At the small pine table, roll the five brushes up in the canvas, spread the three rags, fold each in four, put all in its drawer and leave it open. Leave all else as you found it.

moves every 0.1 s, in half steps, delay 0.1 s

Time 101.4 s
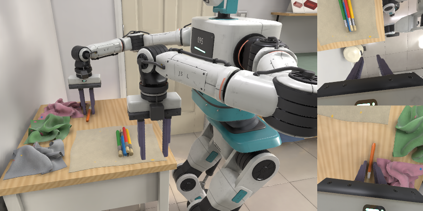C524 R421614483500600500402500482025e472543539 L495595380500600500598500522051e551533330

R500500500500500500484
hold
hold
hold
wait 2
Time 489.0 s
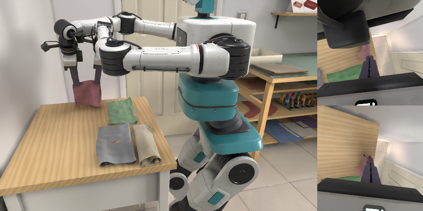C524 R406584498490591539481459589003e461521530 L428584503473589536488460591003e469534408

R501522494502500501500 L501522494
R503516488 L502516489
R504512481 L503510483
R505508473 L505508473
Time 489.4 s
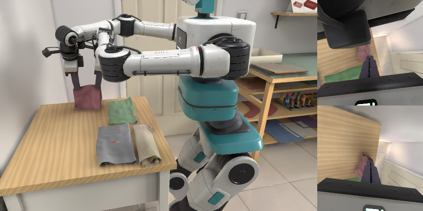C524 R406589497489591540481458589003e461524529 L428589502472589537489459590003e469537406

R506506466 L507506465
R509504459 L509506459
R510504457 L510506457
R510506457 L511508458
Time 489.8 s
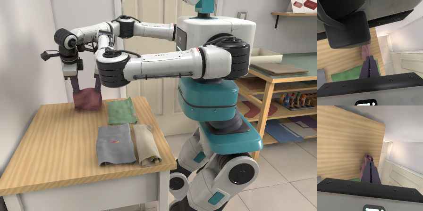C524 R408590490489591541481458589003e460525523 L430590495472588537489458590003e469539398

R508510460 L510510460e505502461
R508516463 L508514463e506500464
R507524465501500503500 L507522465499502502500
R506530466501500505500 L508530467500502504500
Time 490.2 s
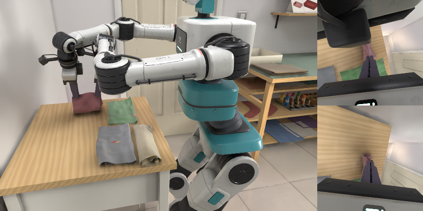C524 R409592482489591541481458589003e461526515 L432592487472588537489458590003e471540389

R506534466500500507500 L507534469501500505500
R507536469500500507500 L507536469501500505500
R506534471 L507534469
R506530471 L506530471502500501500
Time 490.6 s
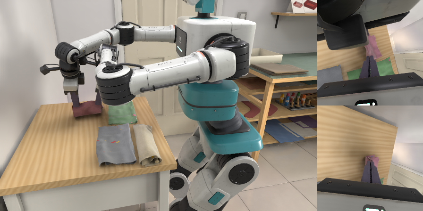C524 R411599475486590541483457589003e461530509 L433598479469587537491458590003e473544380

R505528473502500501500 L505528473502500501500
R506524475 L507526474502502501500
R506524475502498501500 L506524475
R505520477 L505522480
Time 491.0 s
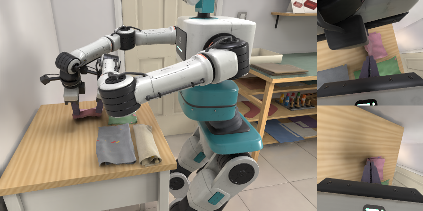C524 R412605468485589542484456588003e463534502 L434605473468586538492457590003e476548374

R504518481502500501500 L504518481502500501500
R503516488 L502514485
R502512489 L502512489
R501508491 L502510492
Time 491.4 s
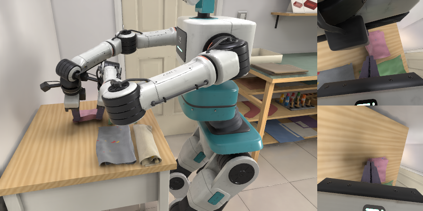C524 R414610464484589543483455588003e465537497 L436610468468586540492456589003e479551369

R501506494 L503506495
hold
R500502500 L500502500
hold
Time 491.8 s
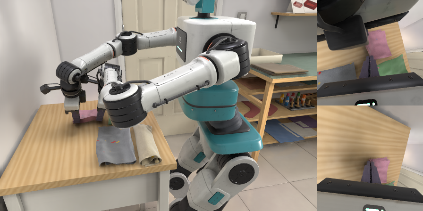C524 R414611462484589543484455588003e465538495 L436611467467586540492456589003e480551368

hold
R500498500500500500514 L500498500500500500514
R499496502500500500515 L499496502500500500515
R498494503 L501492503
R499492502500500500517 L499490502500500500517
